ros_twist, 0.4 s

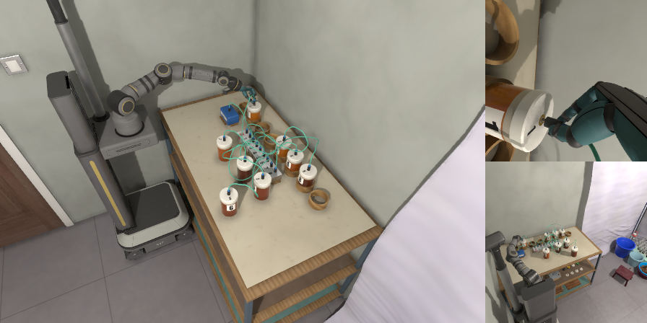R 743 -87 159, 26 -67 -69, 94 35 2, 1, tips 17 29 105, 13 48 107, 5 38 52. Base. Camera 58 -1353 1187, 30 61 -73, 90 -43 0

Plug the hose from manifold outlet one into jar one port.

twist: {linear: {x: -0.001, y: -0.002, z: -0.006}, angular: {x: 0.00, y: 0.00, z: 0.00}}
gripper: {position: 0.000}
thumb: {thumb_x: 0.000, thumb_y: 0.000, thumb_z: 0.000}
index: {index_x: 0.000, index_y: 0.000, index_z: 0.000}
middle: {middle_x: 0.000, middle_y: 0.000, middle_z: 0.000}
cmd_vel: {linear: {x: 0.000, y: 0.000}, angular: {z: 0.000}}
